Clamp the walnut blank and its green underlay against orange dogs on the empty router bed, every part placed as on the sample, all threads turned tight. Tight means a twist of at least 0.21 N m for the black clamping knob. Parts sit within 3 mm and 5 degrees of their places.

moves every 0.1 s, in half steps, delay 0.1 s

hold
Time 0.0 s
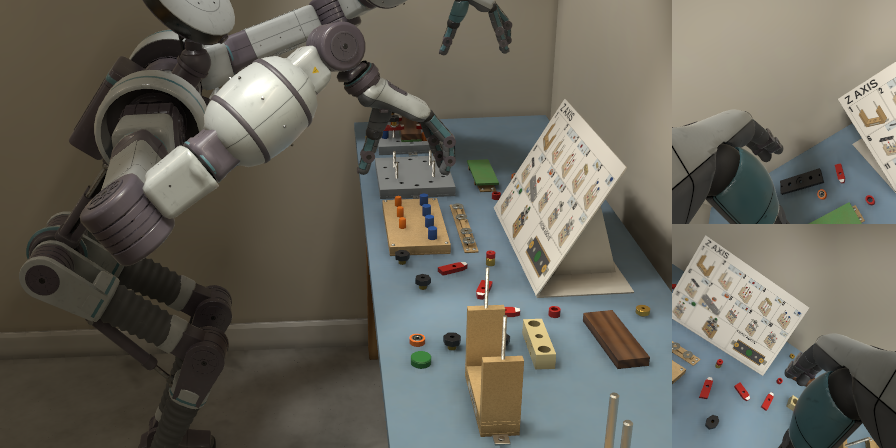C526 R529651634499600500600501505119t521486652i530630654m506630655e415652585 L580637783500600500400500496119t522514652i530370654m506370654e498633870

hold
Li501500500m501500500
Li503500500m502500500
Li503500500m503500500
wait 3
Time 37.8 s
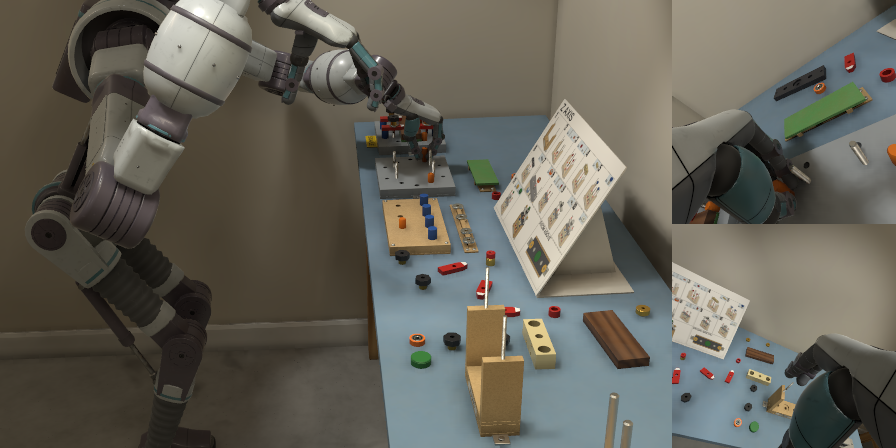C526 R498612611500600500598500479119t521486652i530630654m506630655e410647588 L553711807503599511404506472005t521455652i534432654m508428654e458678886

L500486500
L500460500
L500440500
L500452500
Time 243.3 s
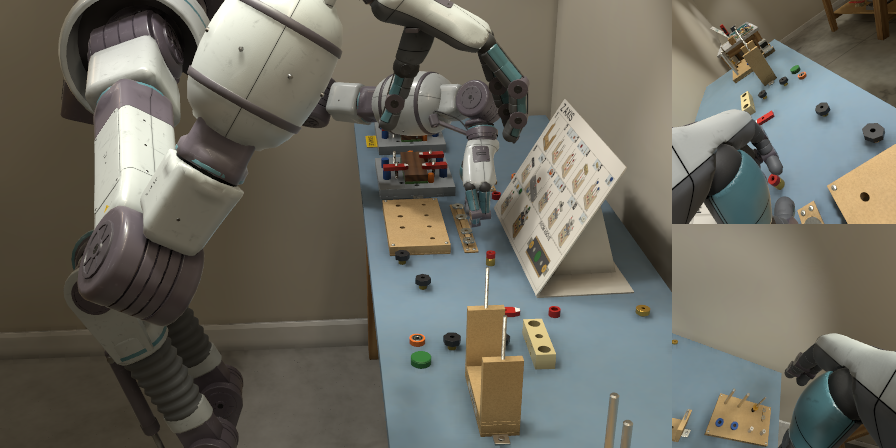C526 R534587504500600500597500476119t521486652i530630654m506630655e444622485 L570705683499600500500500600017t524468633i526416635m509446593e484665773

L511510389500502498500e543516434
L509510388498502498500e541516434
L509508390498502498500
L509514390
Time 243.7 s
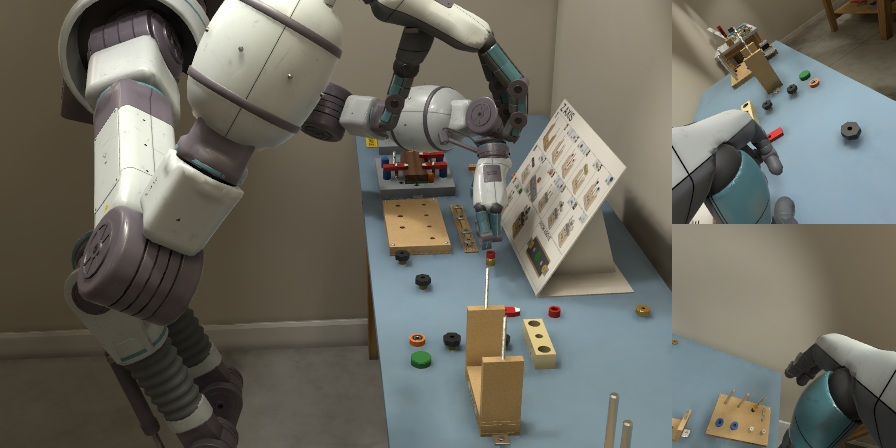C526 R534587504500600500597500476119t521486652i530630654m506630655e444622485 L572707660499600500501500600017t524468633i526416635m509446593e494668758

L511512391500502498500
L511512391
L508516394500502500500
L508516400498502500500
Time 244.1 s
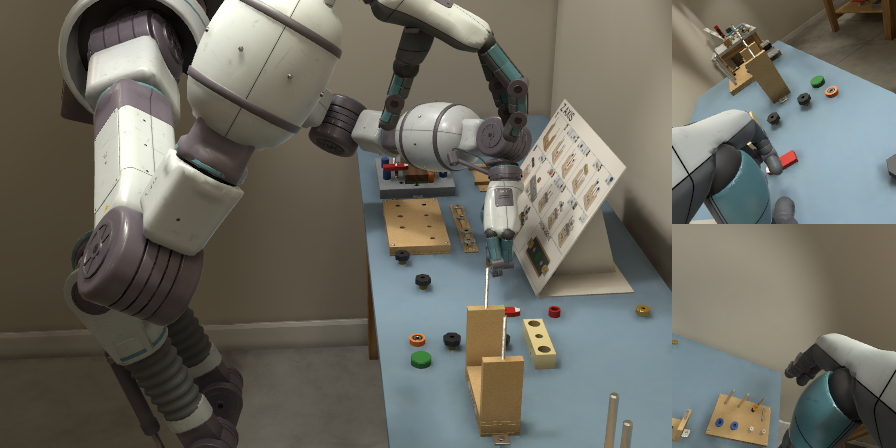C526 R534587504500600500597500476119t521486652i530630654m506630655e444622485 L574710637499600501503499600017t524468633i526416635m509446593e501671741

L506516416
L504516438
L503510466500500498500
L501504486
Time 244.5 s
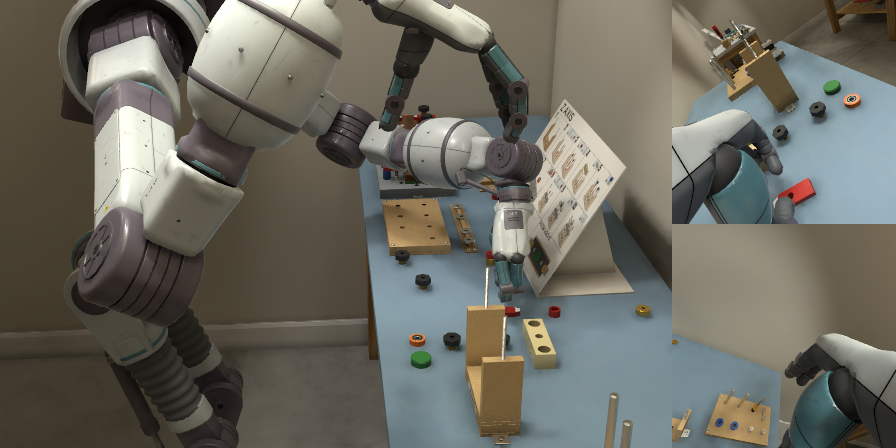C526 R534587504500600500597500476119t521486652i530630654m506630655e444622485 L575713624499600500503500600017t524468633i526416635m509446593e505672730

hold
hold
hold
L502514500
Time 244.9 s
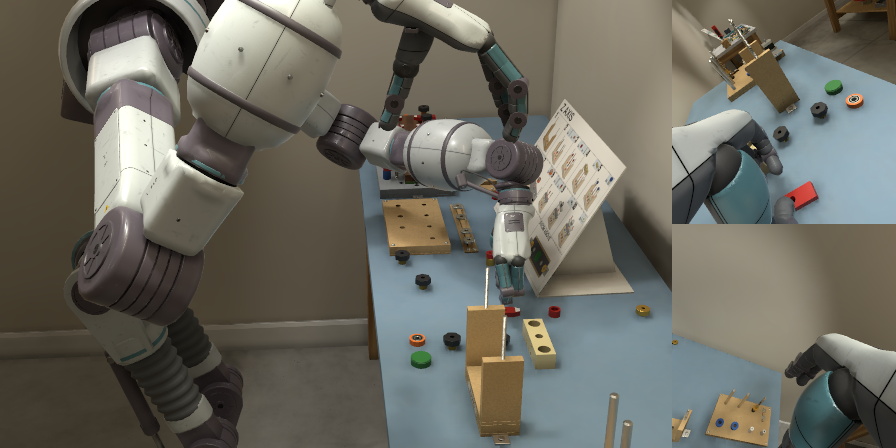C526 R534587504500600500597500476119t521486652i530630654m506630655e444622485 L576713623500600500503500600017t524468633i526416635m509446593e505672730

L504530500500502500500
L502544500
L500544500
L500538500
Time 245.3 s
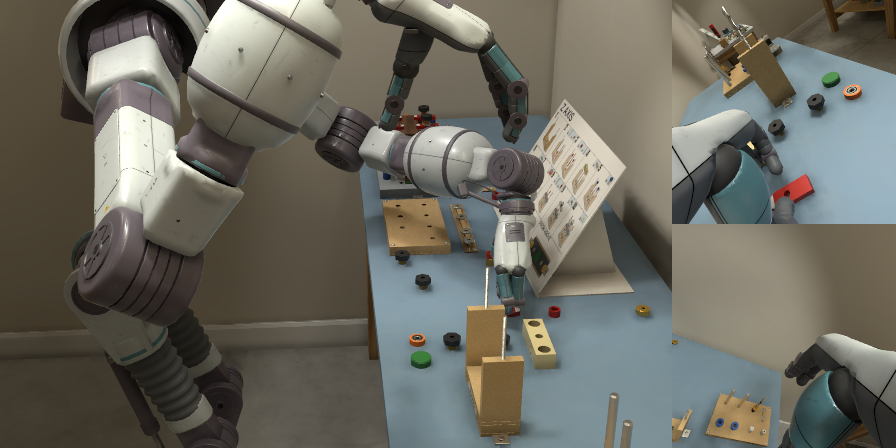C526 R534587504500600500597500476119t521486652i530630654m506630655e444622485 L576721623499600500504500600017t524468633i526416635m509446593e503673728

L500524500
L500512500
L500508500
hold
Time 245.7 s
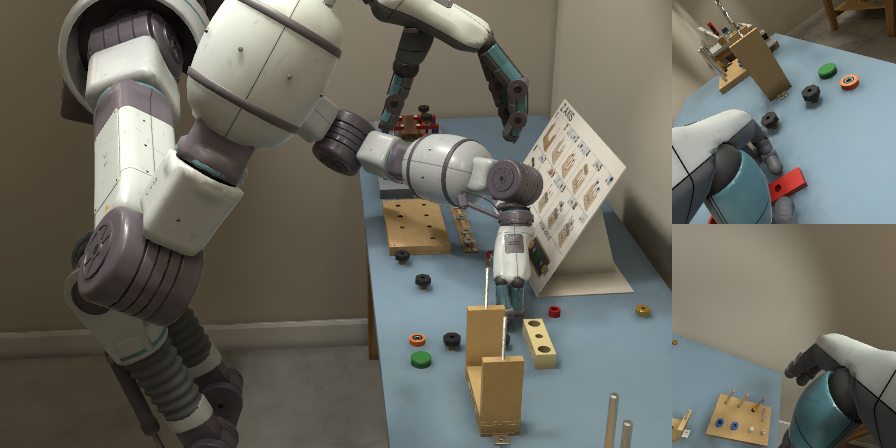C526 R534587504500600500597500476119t521486652i530630654m506630655e444622485 L576724623500600500504500600017t524468633i526416634m509446593e502674728

hold
Li499499502
hold
L500504502t500498500i500500501
Lt500495500i500503501
Li500504501
hold
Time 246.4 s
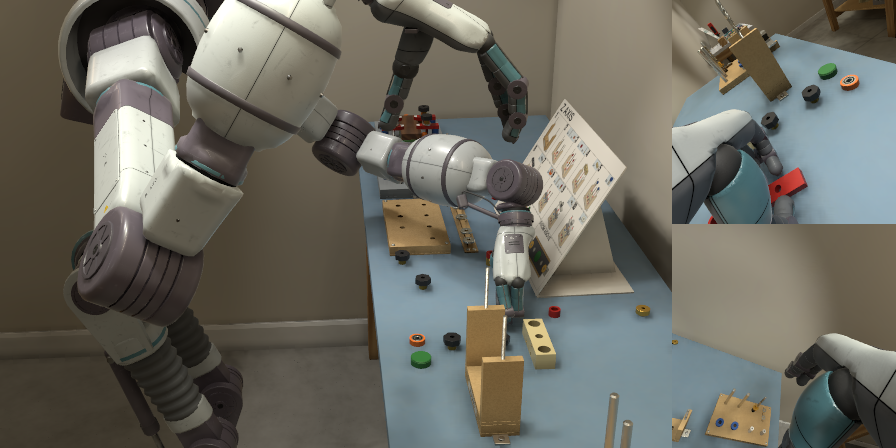C526 R534587504500600500597500476119t521486652i530630654m506630655e444622485 L576724623500600500504500600013t524465633i526418635m509446593e502674727

Lt500498500i501504501
Li501504501
Lt500499500i501504501
Lt500502499i499500500
